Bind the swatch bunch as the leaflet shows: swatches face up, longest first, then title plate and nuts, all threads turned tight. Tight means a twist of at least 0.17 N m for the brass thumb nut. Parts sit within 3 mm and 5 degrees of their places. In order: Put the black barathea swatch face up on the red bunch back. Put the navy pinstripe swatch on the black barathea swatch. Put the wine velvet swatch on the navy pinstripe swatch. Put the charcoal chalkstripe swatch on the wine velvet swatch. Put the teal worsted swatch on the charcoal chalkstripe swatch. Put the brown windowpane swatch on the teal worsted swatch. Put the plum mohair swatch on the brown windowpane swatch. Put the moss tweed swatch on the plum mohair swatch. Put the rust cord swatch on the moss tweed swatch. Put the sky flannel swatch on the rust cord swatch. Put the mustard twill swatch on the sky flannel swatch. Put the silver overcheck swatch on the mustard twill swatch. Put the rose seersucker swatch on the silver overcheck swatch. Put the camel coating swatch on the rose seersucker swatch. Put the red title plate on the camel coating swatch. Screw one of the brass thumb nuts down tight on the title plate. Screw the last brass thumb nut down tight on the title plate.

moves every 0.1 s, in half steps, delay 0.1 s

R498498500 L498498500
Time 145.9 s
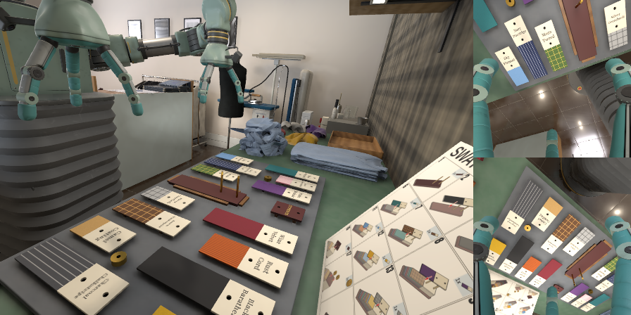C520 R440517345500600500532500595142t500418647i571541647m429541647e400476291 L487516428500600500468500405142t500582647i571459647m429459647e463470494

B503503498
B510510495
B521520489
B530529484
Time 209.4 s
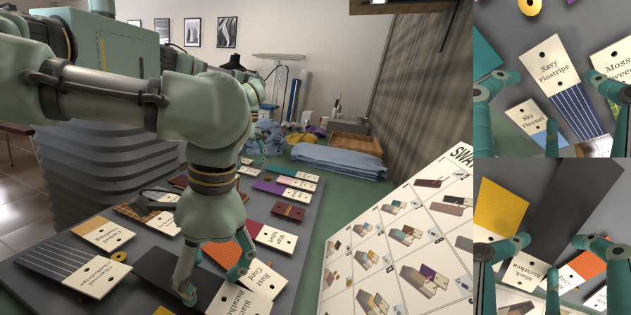C520 R497570314500600500544500590059t500460647i531519646m469519646e428501302 L516571438500600500455500411092t500554646i547473647m453473646e519505508

R494460522
R490450536
R483454560
R477464582
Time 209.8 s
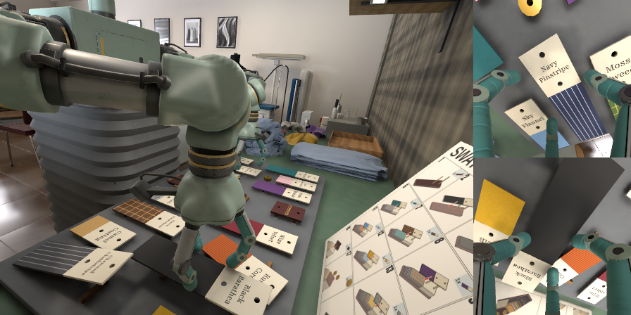C520 R496564318500600500544500590059t500460647i531519646m469519646e427497301 L516571438500600500455500411092t500554646i547473647m453473646e519505508

R471476598500500502500
R471480602498500502500
R469484604
R469484604
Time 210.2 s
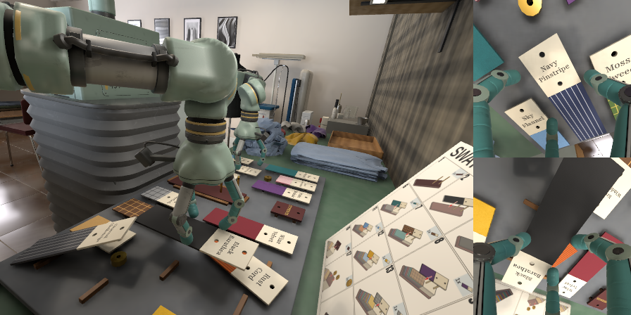C520 R491560335500600499544501590059t500460647i531519646m469519646e430496303 L516571438500600500455500410092t500554646i547473647m453473646e519505508

R469484604500500502500
R469484604
R469484604500500502500
R471484604
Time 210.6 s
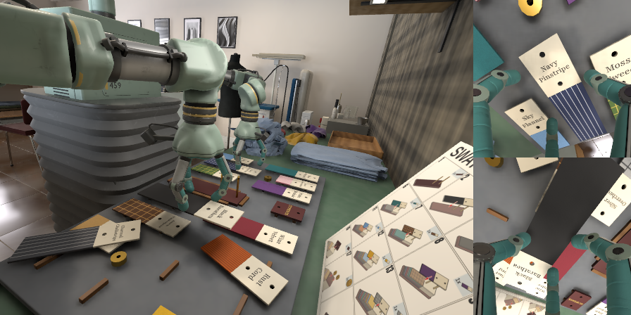C520 R485557354499600498544502590059t500460647i531519646m469519646e437497307 L516571438500600500455500411092t500554646i547473647m453473646e519505508

R471484604
R473486602500500502500
R477488598
R485492592
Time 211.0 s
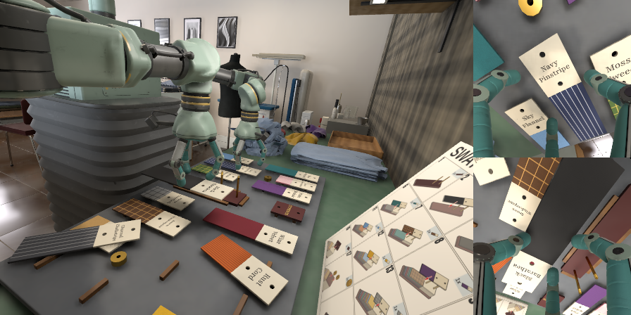C520 R481555373498600498545503589059t500460647i531519646m469519646e447498315 L516571438500600500455500411092t500554646i547473647m453473646e519505508

R491496582
R493498572
R495498556
R496496540
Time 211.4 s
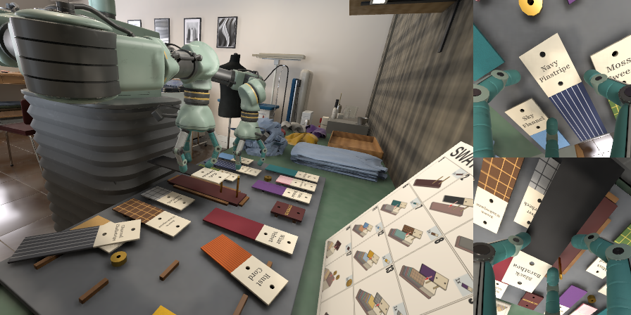C520 R479554388498600498545503589059t500460647i531519646m469519646e455500325 L516571438500600500455500411092t500554646i547473647m453473646e519505508

R496496520
hold
hold
hold
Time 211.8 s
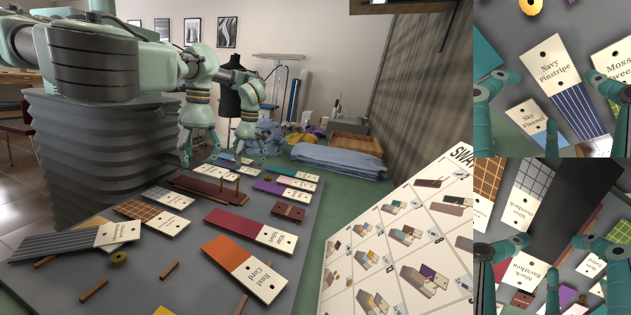C520 R479554391498600498545503589059t500460647i531519646m469519646e457500327 L516571438500600500455500411092t500554646i547473647m453473646e519505508

hold
R498498500
R498500498
hold
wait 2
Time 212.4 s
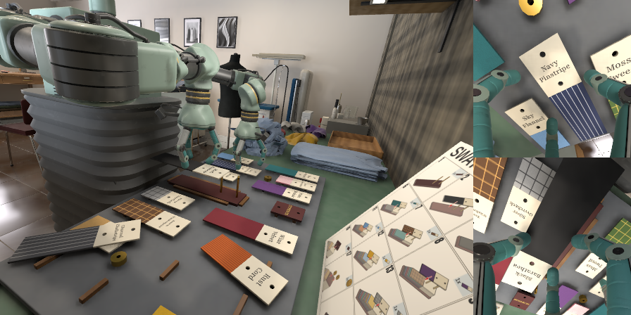C520 R479555391498600498545503590059t500460647i531519646m469519646e457500327 L516571438500600500455500411092t500554646i547473647m453473646e519505508

R506498504
R518498510
R534498518
R546498521
R548498523
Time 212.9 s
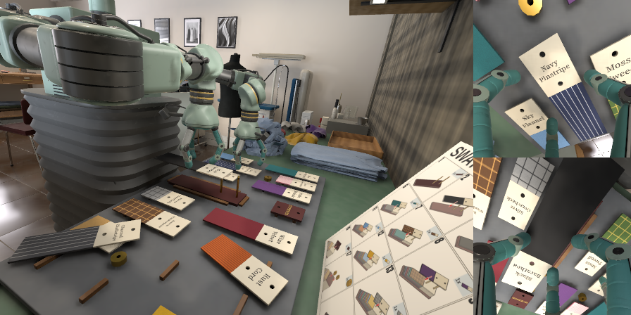C520 R483555393498600498545503589059t500460647i531519646m469519646e460500330 L516571438500600500455500411092t500554646i547473647m453473646e519505508

R544500521
R530506516498498498500
R516510508
R504508502
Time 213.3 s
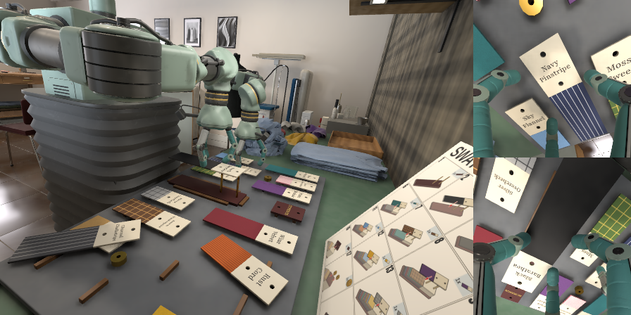C520 R491556397498600497544504590059t500460647i531519646m469519646e463499335 L517571438500600500455500410092t500554646i547473647m453473646e519505508

hold
hold
hold
R496500500 L496508500
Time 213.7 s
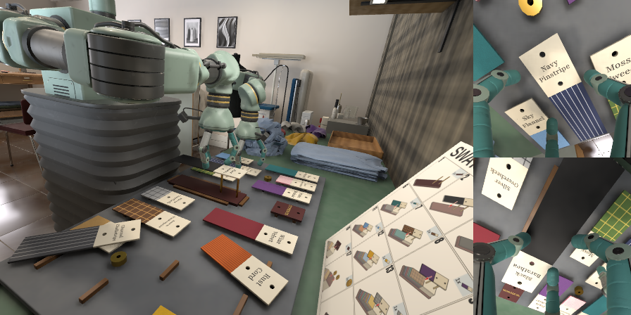C520 R491557397498600497544504590059t500460647i531519646m469519646e463500335 L516571438500600500455500411092t500554646i547473647m453473646e519505508

L496518500
R496504500 L496526500
R498506498 L498522500
R498512498 L498514500
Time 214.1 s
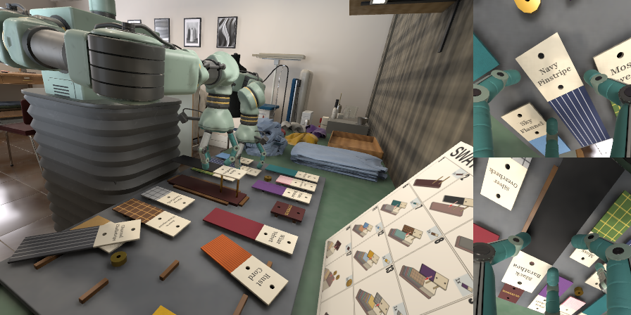C520 R491558397498600497544504590059t500460647i531519646m469519646e463501336 L516575438499600500455500411092t500554646i547473647m453473646e519507508

R498514498
R498512500
R498506500
R496502500
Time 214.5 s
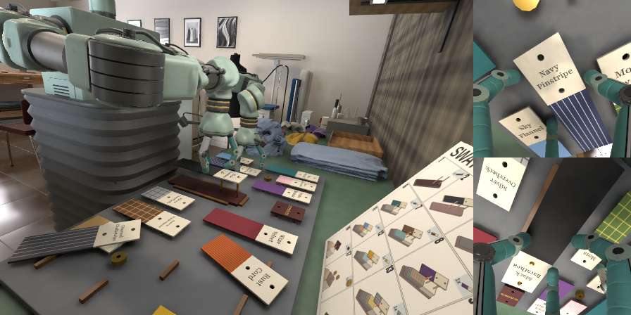C520 R491560397498600497544504590059t500460647i531519646m469519646e463502336 L516576438500600500455500411092t500554646i547473647m453473646e518508508

hold
R496502498
hold
R498500500
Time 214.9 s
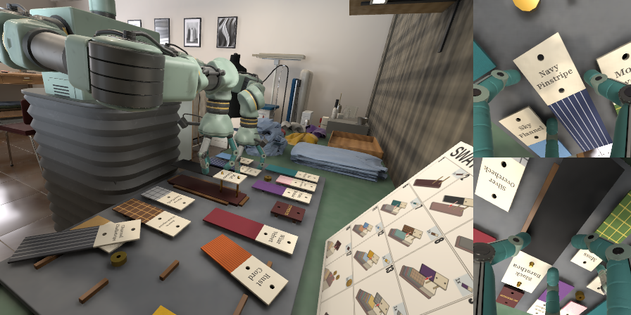C520 R491561397498600497544504590059t500460647i531519646m469519646e463503335 L516576438500600500455500411092t500554646i547473647m453473646e518508508

R496500502
R496506502
R496514500
R498528498
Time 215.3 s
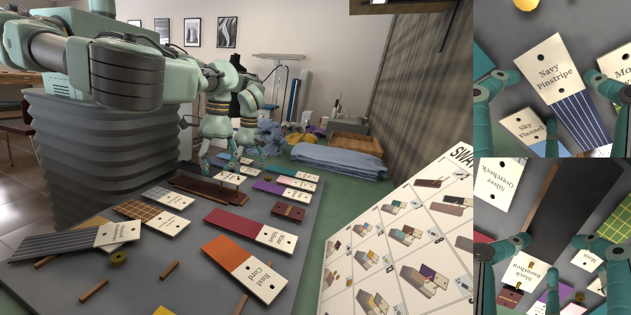C520 R491562398498600497544504590059t500460647i531519646m469519646e463504336 L516576438500600500455500411092t500554646i547473647m453473646e518508508

R498538498
R498546498
R498546498
R498536498
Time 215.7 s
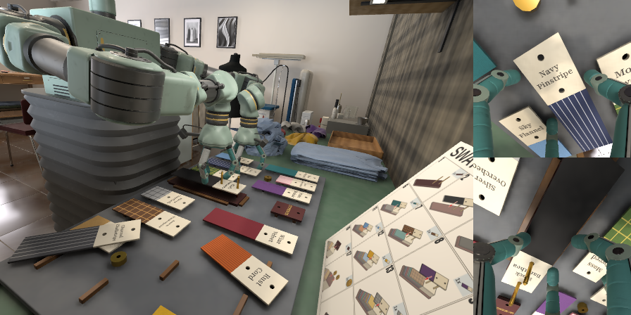C520 R491570397498600497544504590059t500460647i531519646m469519646e462509336 L516576438500600500455500410092t500554646i547473647m453473646e518508508

R498526500
hold
R496504500
hold
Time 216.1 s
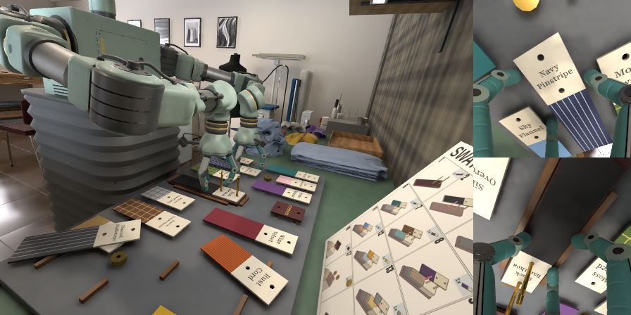C520 R491574397498600497544504590059t500460647i531519646m469519646e461511336 L516576438500600500455500411092t500554646i547473647m453473646e518508508

hold
hold
hold
L496496498
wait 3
Rt500504499i499498500m501498500 L498498498t500495500i497502500m504502500
R498496500t500500499i503500501m497500501 Lt500488500i490506500m510506500
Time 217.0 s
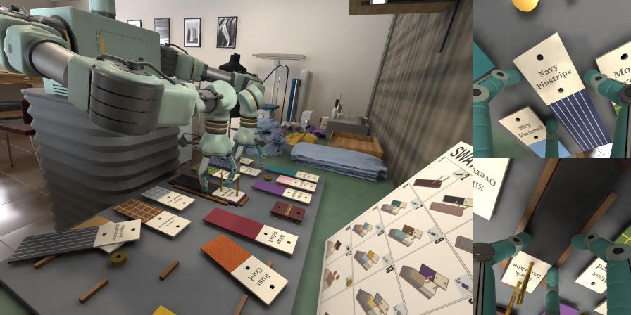C520 R491574397498600497544504590059t500460647i531519646m469519646e461511336 L516576438500600500455500411091t500554646i547473647m454473646e519508507

R498494500t500492500i510504501m490505501 Lt500488500m510506500
R498492500t500487500i515507501m484508501 L498496500t500488500i490506500m510506500
R498478498t500487500i513507500 L498494500t500499500i499501500m501501500
R496462500502500498500 L498492500t500496499i496504499m504504499
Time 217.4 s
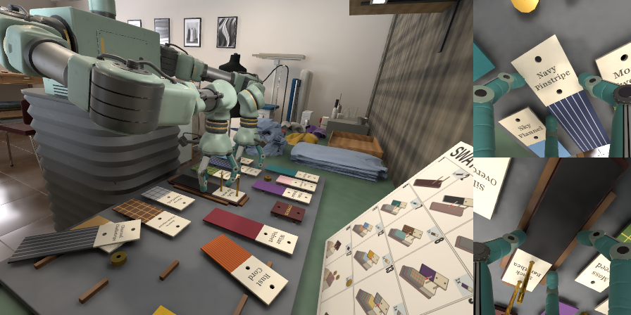C520 R491573397498600497544504590085t500449646i543525647m457525647e461511336 L516576438500600500455500411075t500546647i538476647m462476647e519508507

R496434498504500498500t500497500 L498486500m503505499
R498416496504500498500i502501500 L496480500t500493499i497505499m504506499
R508418484504500498500 L496470496
R520438468 L494460490
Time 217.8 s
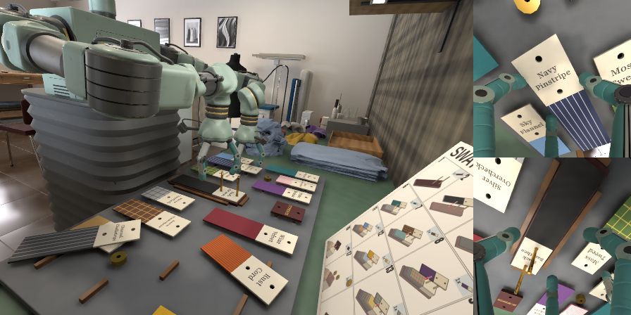C520 R492560397500600499544501590092t500446646i547527646m454527647e462503334 L516573438500600500455500410074t500547647i538477647m463477646e519506507

R537466442 L490454478
R555484419 L484454464
R565496403 L477458450i498505499m502505499
R571500395 L473458436
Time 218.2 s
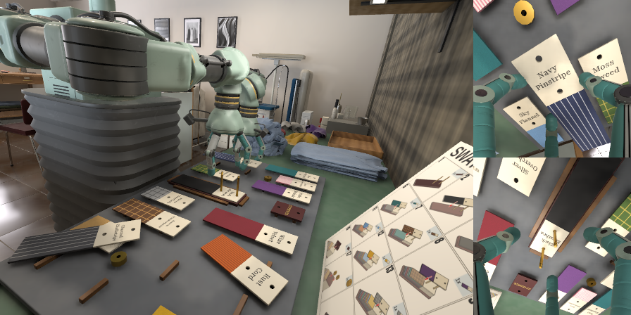C520 R501556384499600500544500590092t500446646i547527647m454527647e458498328 L514565432500600500455500411074t500547647i538477647m463477646e521502502

R571506393500502498500 L469458426
R571514395 L467458420
R567534401 L463460410i499504500m501505500
R563550407 L459464401
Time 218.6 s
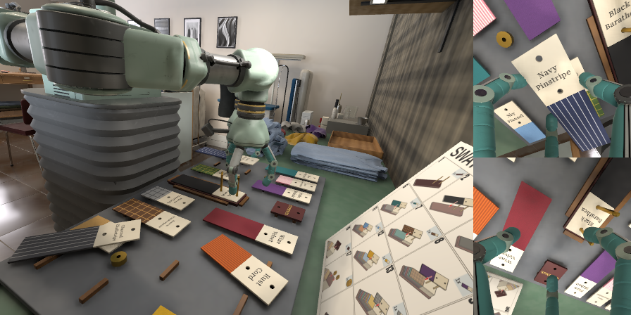C520 R515559365499600500545500590092t500446646i547527647m454527647e456497326 L509558418500600500455500410074t500547647i538477646m462478646e524499486

R555560417 L457476395
R545558431 L457488395e491504382
R533546450 L461498408e487510400
R522530468 L467502426e485514420
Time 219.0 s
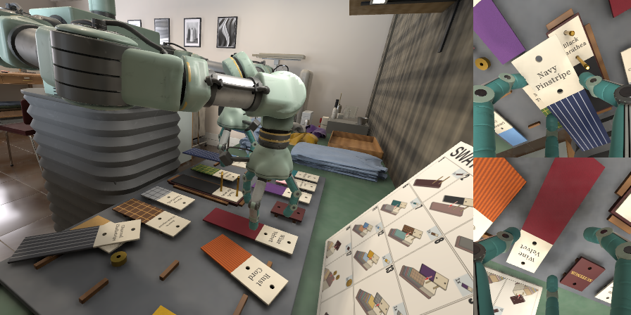C520 R524569352499600500545500590092t500446646i547527647m454527647e458502328 L502556399500600500455500410075t500547647i538477646m462478646e523499466

R510514486 L479510456
L488516478
L494514494
hold
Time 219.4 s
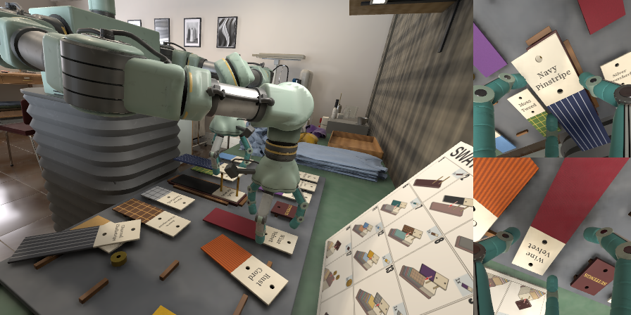C520 R526571350500600500545500590092t500446646i547527647m454527647e458503329 L499558393500600500455500410075t500547647i538477646m462478646e522501459

hold
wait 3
L500498502
R496496502 L500498504
hold
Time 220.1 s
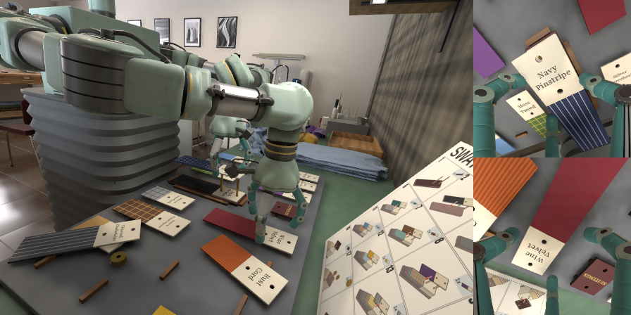C520 R526571350500600500545500589092t500446646i547527647m454527647e458503329 L500559393500600500455500411075t500547647i538477646m462478646e522501459

hold
hold
R498506500 L496498500
R500516500 L494500500
R498524502 L494504500
